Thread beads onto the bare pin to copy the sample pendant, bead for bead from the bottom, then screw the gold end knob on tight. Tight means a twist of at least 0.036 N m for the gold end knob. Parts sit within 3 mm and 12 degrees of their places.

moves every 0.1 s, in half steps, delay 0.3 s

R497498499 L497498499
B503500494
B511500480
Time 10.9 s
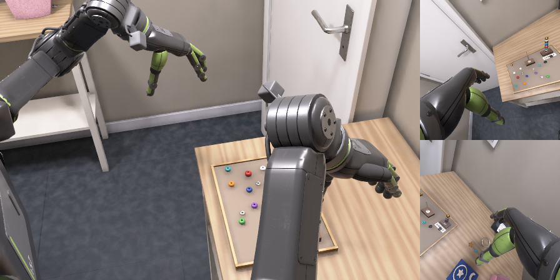C543 R540641363500600500591500541096t515488623i521606624m504606625r487607622l472604602e499632290 L471646447500600500409500459096t515512623i521394624m504394625r487393622l472396602e402642478

B522501462
B530501448
B534500441
B534500441
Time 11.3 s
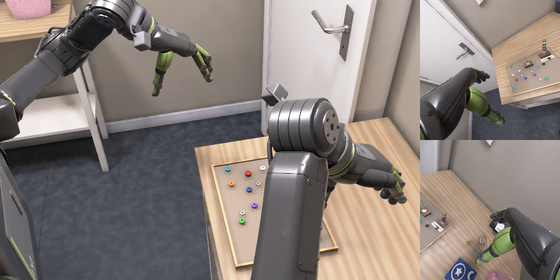C543 R542640358501600500593499538096t515488623i521606624m504606625r487607622l472604602e499632288 L477645445500600500407500463096t515512623i521394624m504394625r487393622l472396602e406642478

L497496495 B530500449
B521500464
R489492496 B510500482
hold
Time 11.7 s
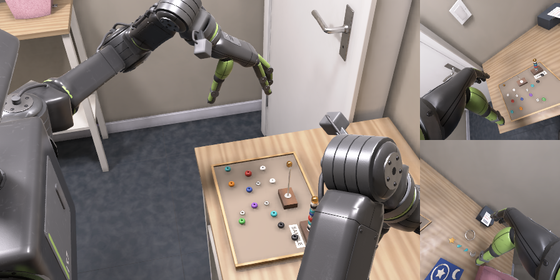C543 R557641338500600500598500521096t515488623i521606624m504606625r487607622l472604602e500632276 L507646435499600499402499479096t515512623i521394624m504394625r487393622l472396602e440642479

hold
hold
hold
hold
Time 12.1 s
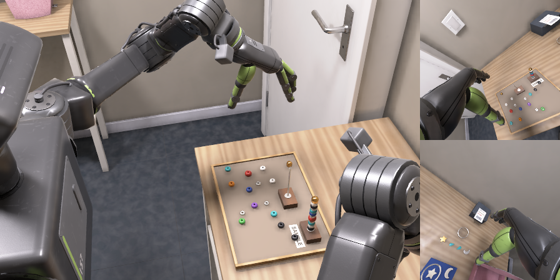C543 R558640330500600500599500517096t515488623i521606624m504606625r487607622l472604602e500632270 L514645430500600500401500484096t515512623i521394624m504394625r487393622l472396602e454642477

hold
hold
hold
hold
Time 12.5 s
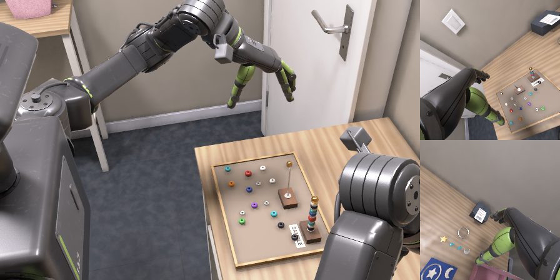C543 R559641331500600500599500517096t515488623i521606624m504606625r487607622l472604602e500632271 L514646430500600499401499484096t515512623i521394624m504394625r487393622l472396602e454642477

hold
Li499500500m500504500
Li498500500m500524497r500516501l500505502
Li496500500m501551480r500543492l502529507
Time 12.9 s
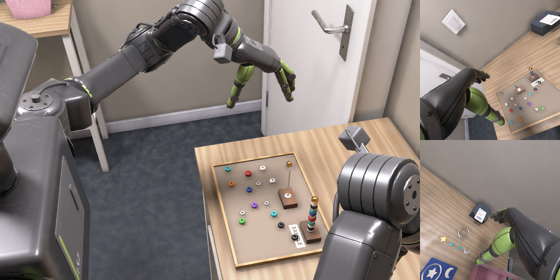C543 R558641331500600500599500517096t515488623i521606624m504606625r487607622l472604602e500632271 L514646430500600500401500484096t515512623i521394624m504394625r487393622l472396602e454642477

Li495500500m502556456r502563465l506558492
Lm502536456r503550448l507559464
Lm501514472r503524456l505535455
Ll501508466
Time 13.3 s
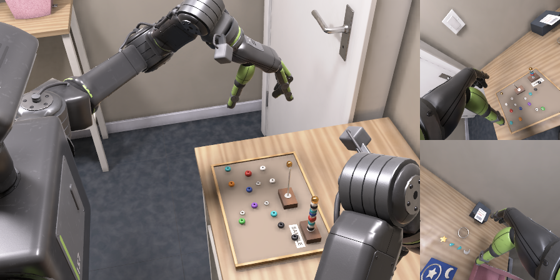C543 R559641331500600500599500517096t515488623i521606624m504606625r487607622l472604602e500632271 L514646430500600499401500484083t515512623i518395624m505432615r487423619l473413608e454642477

Lm500501495l500500486
L499500498t500497501i500503501r500499496l501500494
L502512486500498500500t500488501i500512501e502498499
L506528471500494500500t500489501e505494497
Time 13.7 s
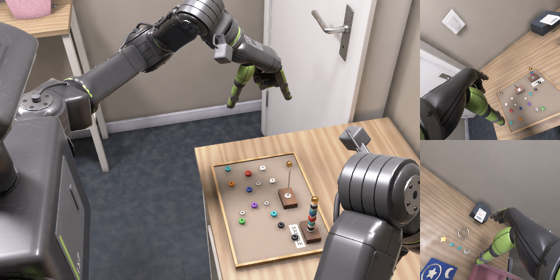C543 R559641331500600500599500517096t515488623i521606624m504606625r487607622l472604602e500632271 L514646430500600500401500484070t515512623i515396624m506457578r491460570l478461564e454642477

L513546454500490500500t500488500i500511497e515490490
L518560442500488500500t500491496i500510489e528500480
L520566437500488500500t500489490i501512482e536508473
L522570436499486498500t501488483i501510485e540508467
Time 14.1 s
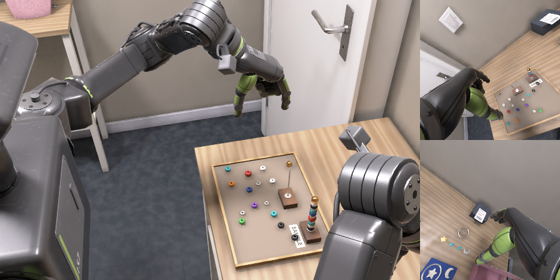C543 R559641331500600500599500517096t515488623i521606624m504606625r487607622l472604602e500632271 L515650426499600499402499481054t515501624i515408626m506456575r490460566l479461560e455641477

L521574438500486500500t501491486i501510492e543518461
L519572439499486498500t501489491i501511498e543526456
L513582454499486498500t500489497i500505500
L506590472502486499500t501490499i501505500
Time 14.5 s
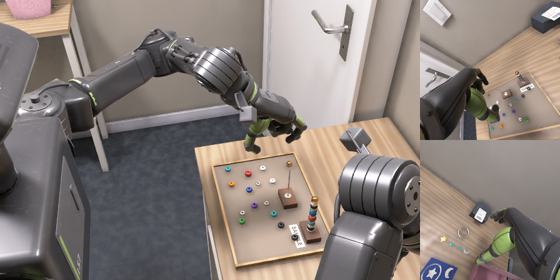C543 R559641331500600500599500517096t515488623i521606624m504606625r487607622l472604602e500632271 L520665413500600499404499471032t516487612i516423608m506456575r490460566l479461560e462642472

L503596487502486499500t500499499i501504499m500500499r500500499
L500598496499486498500t499505500i500502500r499500500
L496596502499488498500t500501500
L495588503500488500500t500497500e491540495
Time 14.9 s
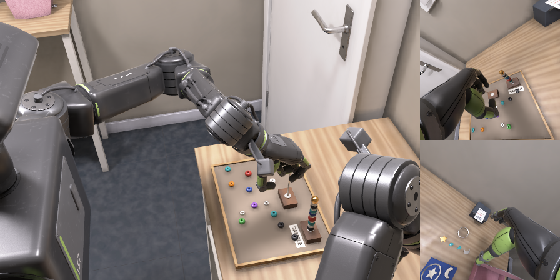C543 R559641331500600500599500517096t515488623i521606624m504606625r487607622l472604602e500632271 L523684404500600500408500461016t517475607i517431608m506456575r490460566l479461560e469649464

L496566502500490500500
L498540501t500496499i501505499r500500499
L498520501t501491497i502511496m500500497r500500497l500500498
L498512501t500499500i500499500m500500501r501500500l500499500
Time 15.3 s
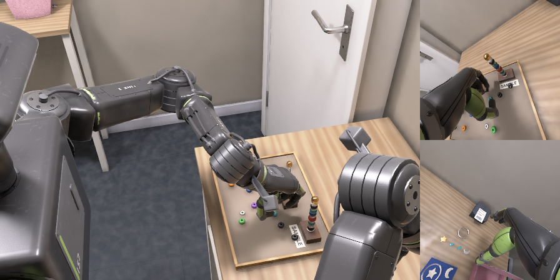C543 R559641331500600500599500517096t515488623i521606624m504606625r487607622l472604602e500632271 L523704404500600500412500453016t517476607i517432608m506456574r490460566l479461560e467660462

Li499496501m500500501r500500501l500500501
Ll500500501
hold
hold
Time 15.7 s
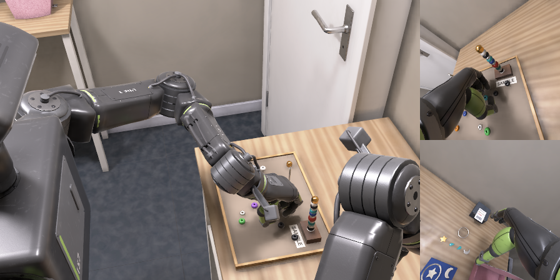C543 R559641331500600500599500517096t515488623i521606624m504606625r487607622l472604602e500632271 L523709404500600500412500452009t517471605i518437606m506457573r490460565l479461559e467663462

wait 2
L496496500
hold
L498496501
hold
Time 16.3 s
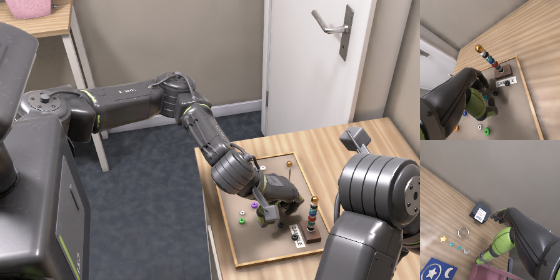C543 R559641331500600500599500517096t515488623i521606624m504606625r487607622l472604602e500632271 L523709404500600500412500452014t517473606i517433608m506457574r490460566l478461560e467663462

hold
L504516500500498500500
L508532498
L505528497
L500516500
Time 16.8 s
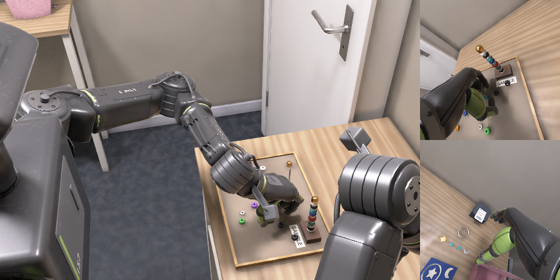C543 R559641331500600500599500517096t515488623i521606624m504606625r487607622l472604602e500632271 L523709404500600500412500452014t517474606i517433608m506457574r490460566l478461560e467663462

L498508501499500498500
L498506501
hold
hold
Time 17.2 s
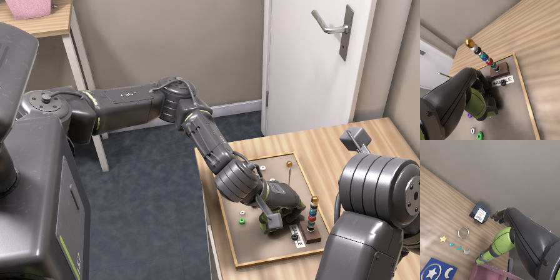C543 R559641331500600500599500517096t515488623i521606624m504606625r487607622l472604602e500632271 L524715404500600500413500451014t517474606i517433608m506457574r490460566l478461560e466666460

Lt501495500i501504500
hold
Li500504501
Li500504501
Li500504500
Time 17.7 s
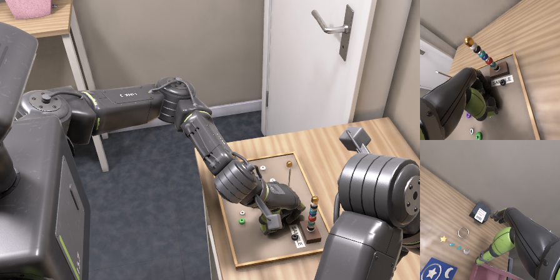C543 R559641331500600500599500517096t515488623i521606624m504606625r487607622l472604602e500632271 L524715404501600499413500451013t517473606i517433607m506457574r490460566l478461560e466666461

Lt500499500i501505500
Lt500498500i501505500
Lt500497500
Lt500496500i500505500
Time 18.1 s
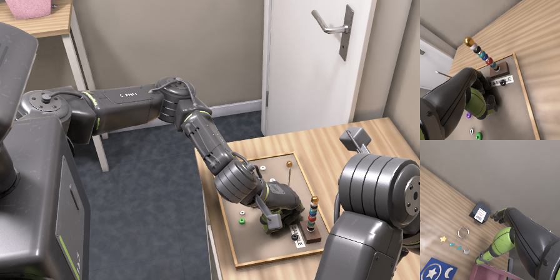C543 R559641331500600500599500517096t515488623i521606624m504606625r487607622l472604602e500632271 L525715404501600499413500451006t518468606i518438608m506457574r490460566l478461560e466666461

Lt500500499i500501499r500500499
Lt500498498i500503498m500500497r500500497l501500498
hold
Lt500496499i500504499m500500497r500500497l501500497
Lm500500497r500500497
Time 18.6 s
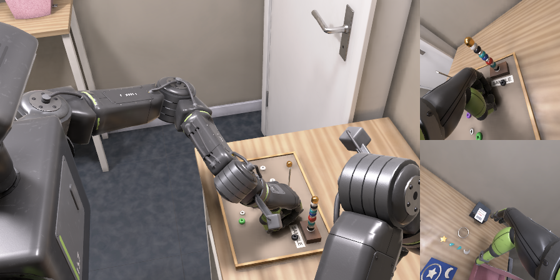C543 R559641331500600500599500517096t515488623i521606624m504606625r487607622l472604602e500632271 L524715404501600499413500451002t518467607i518442608m506457574r490460566l478461560e466666461

Lm500500497l501500497
Lm500500497r500500497
Lm500500497r500500497l500500498
hold
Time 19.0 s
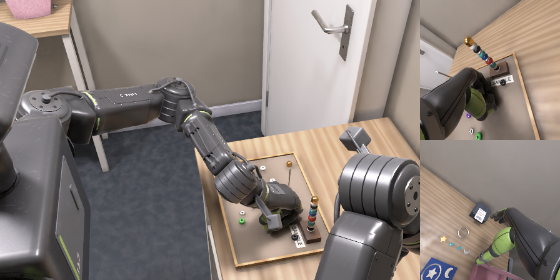C543 R559641331500600500599500517096t515488623i521606624m504606625r487607622l472604602e500632271 L524715404501600499413500451002t517466606i518442607m506457570r490460563l479461557e466666461

Lm500500497r500499498l500499498
L497494499
L497480499
L500446500e510472502
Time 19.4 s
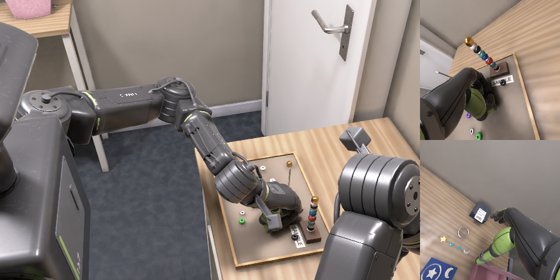C543 R559641331500600500599500517096t515488623i521606624m504606625r487607622l472604602e500632271 L524715404501600499413500451002t517466606i518442607m506456566r490460559l479461554e466666461

L501416502m500499500r500498499l500499499e515458504
L503400510e512452507
L503400519e506452513
L508404534
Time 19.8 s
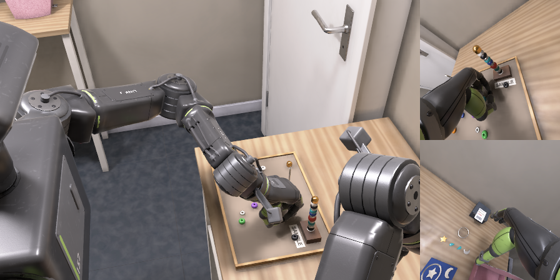C543 R559641331500600500599500517096t515488623i521606624m504606625r487607622l472604602e500632271 L525708404501600499413500451002t517466606i518442608m506456565r490459558l479460553e467664461

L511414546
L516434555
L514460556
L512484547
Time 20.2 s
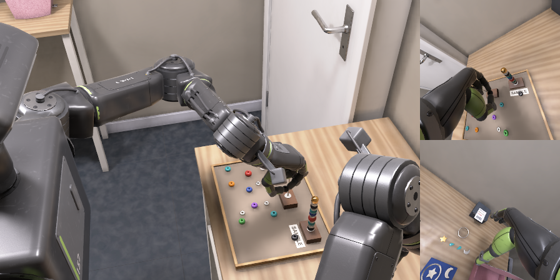C543 R559641331500600500599500517096t515488623i521606624m504606625r487607622l472604602e500632271 L526687409501600499413500451002t517466606i518442608m506456565r490458557l478459552e468654464

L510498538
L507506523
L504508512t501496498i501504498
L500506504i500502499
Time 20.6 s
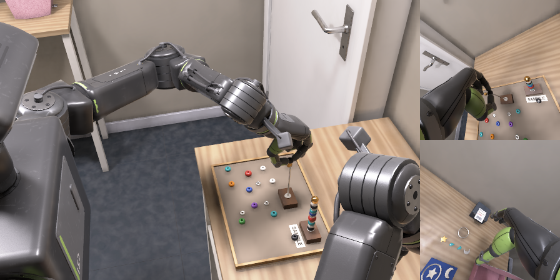C543 R559641331500600500599500517096t515488623i521606624m504606625r487607622l472604602e500632271 L529680420500600499413500451002t517466606i518442608m506456565r490458557l478459552e464649469

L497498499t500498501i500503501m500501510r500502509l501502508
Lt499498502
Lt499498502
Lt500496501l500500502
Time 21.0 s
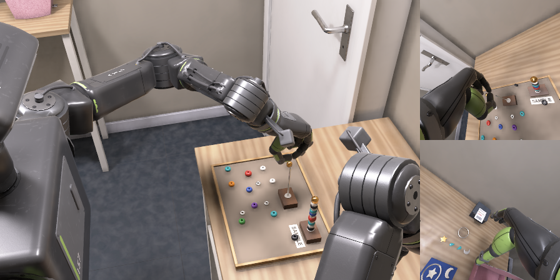C543 R559641331500600500599500517096t515488623i521606624m504606625r487607622l472604602e500632271 L530682423500600499413500451000t518462604i519447606m506456565r490458557l478459552e462649471

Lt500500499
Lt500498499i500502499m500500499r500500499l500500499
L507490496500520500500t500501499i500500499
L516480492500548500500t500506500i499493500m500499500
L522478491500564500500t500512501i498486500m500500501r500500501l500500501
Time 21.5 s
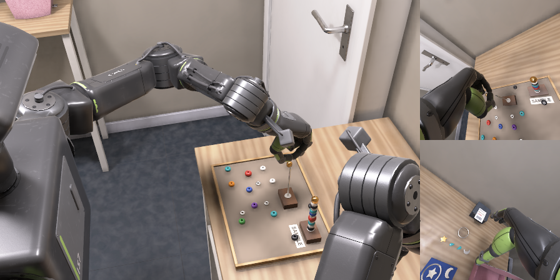C543 R559641331500600500599500517096t515488623i521606624m504606625r487607622l472604602e500632271 L530681422500600499413500451000t517460607i519447608m506457574r490460566l479461560e462649470

L525482488499566498500t500512500i498486500m500500501l500500501
L525494488499566498500t500509500i499491500
L522508487500568500500t500504500
L519520488500568500500
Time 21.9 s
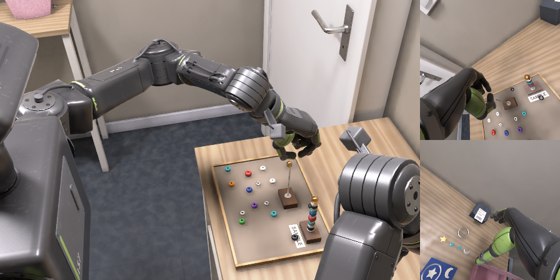C543 R559641331500600500599500517096t515488623i521606624m504606625r487607622l472604602e500632271 L533679421500600500402500478001t517465606i518442608m506456574r490460565l479461559e460648473

L515528490499566498500
L513532494499566498500
L513530494499568498500
L512532492499568498500e522512478
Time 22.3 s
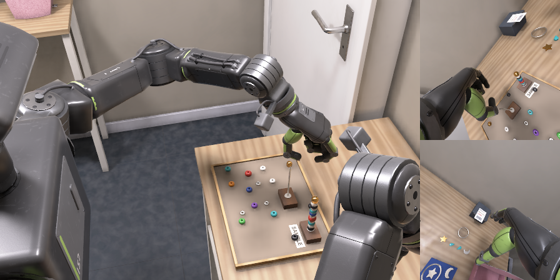C543 R559641331500600500599500517096t515488623i521606624m504606625r487607622l472604602e500632271 L539680419499600500404499528014t517474606i517433608m506457574r490460566l479461560e459650473

L508534494500566500500
L504534496500566500500
L503536496500566500500
L499552498499548498500
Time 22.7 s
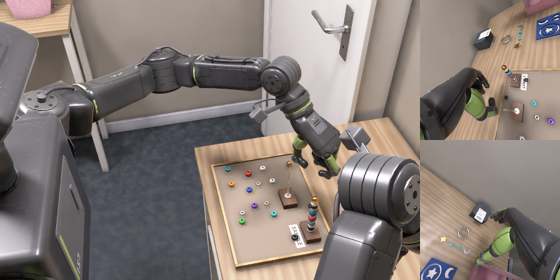C543 R559641331500600500599500517096t515488623i521606624m504606625r487607622l472604602e500632271 L542687417499600500429500571014t517474607i517433608m506457574r490460566l479461560e461653470

L497572499
L496570502502504499500
L498548501
L497526499
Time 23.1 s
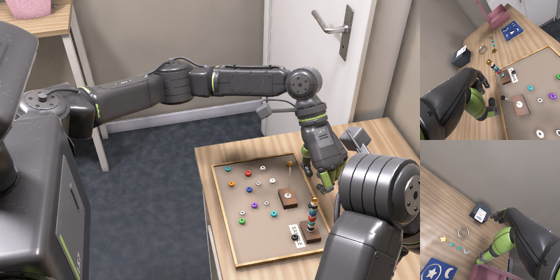C543 R559641331500600500599500517096t515488623i521606624m504606625r487607622l472604602e500632271 L543699416499600499467501594014t517474607i517433608m506457574r490460566l479461560e467659463

L499512498
L499504498
hold
L497498499
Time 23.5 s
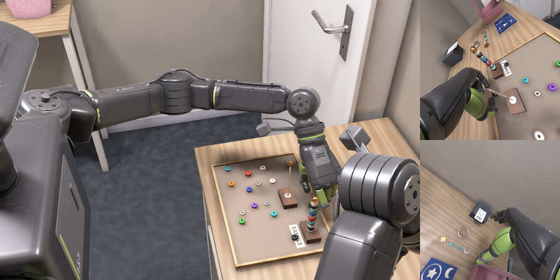C543 R559641331500600500599500517096t515488623i521606624m504606625r487607622l472604602e500632271 L543708417499600500468500595014t517474607i517433608m506457574r490460566l479461560e467663462

hold
hold
L500512500
L502530499
L501532497
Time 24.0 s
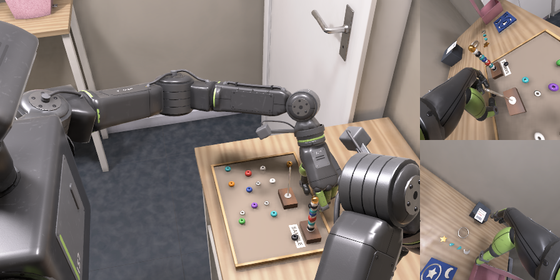C543 R559641331500600500599500517096t515488623i521606624m504606625r487607622l472604602e500632271 L543709416500600500468500595014t517474607i517433608m506457574r490460566l479461560e467663461

L499518498
L499506498
hold
hold
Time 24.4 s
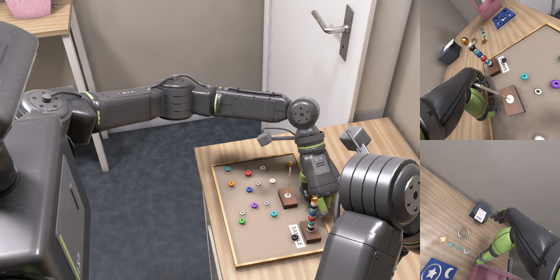C543 R559641331500600500599500517096t515488623i521606624m504606625r487607622l472604602e500632271 L543715416499600500468500595014t517474607i517433608m506457574r490460566l479461560e467665460

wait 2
Lt500497500i500502501
Lt500495500i500504501
hold
Li500505500
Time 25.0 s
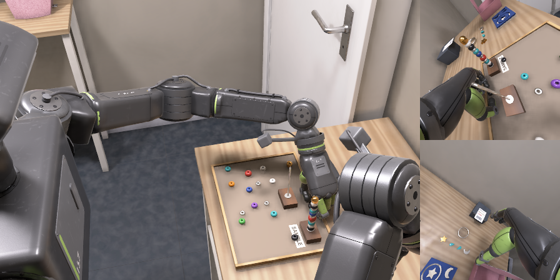C543 R559641331500600500599500517096t515488623i521606624m504606625r487607622l472604602e500632271 L543715416499600500468500595014t517474607i517433607m506457574r490460566l479461560e467666460

Lt500498500i501505500
Li501505500
Lt500503500i501505500
Li500505500
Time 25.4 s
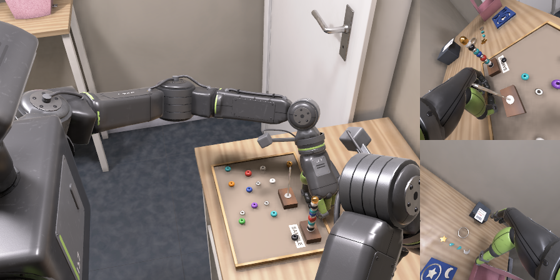C543 R559641331500600500599500517096t515488623i521606624m504606625r487607622l472604602e500632271 L543715416500600500468500595007t517469607i518437608m506457574r490460566l479461560e467666460

Li500505500
Li500505500
Li500505500
Lt500498499i500501499r500500499
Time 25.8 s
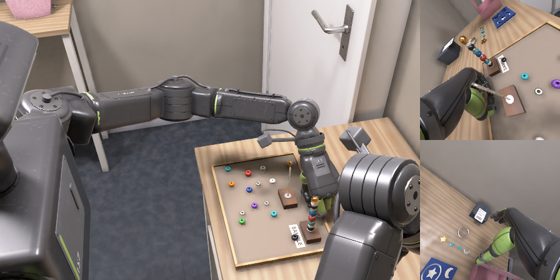C543 R559641331500600500599500517096t515488623i521606624m504606625r487607622l472604602e500632271 L543715416499600500468500595006t517471606i519443608m506457574r490460566l479461560e467666460

Lt500495498i500501498m500500497r500500497l500500498
hold
Lt501496499i501503499m500500497r500500497l501500497
Lm500500497r500500497l501500497
Lt500498499m500500497
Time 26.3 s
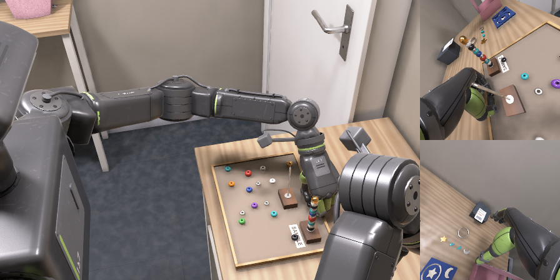C543 R559641331500600500599500517096t515488623i521606624m504606625r487607622l472604602e500632271 L543715416499600500468500595004t517470606i519446607m507457574r490460565l479461559e467666460

L497494499m500500497r500500497l500500498
L497486499m500500497r500500497l500500498
L499456498499488498500e495480518
L499420498499470498500i500505497m500500497r499499498l500499498e487464533
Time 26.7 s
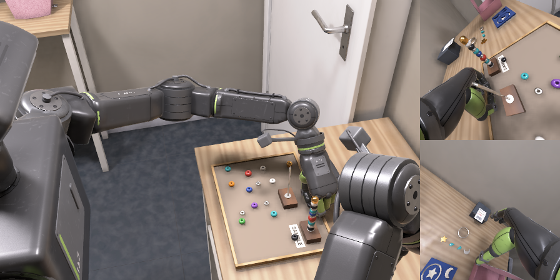C543 R559641331500600500599500517096t515488623i521606624m504606625r487607622l472604602e500632271 L543715416500600500468500595002t518468606i519445608m507457570r491460562l480461556e467666460

L496400500500456500500
L495396498500448500500
L495396498500446500500
L496396500498446501500m500499499r500499499l500499499
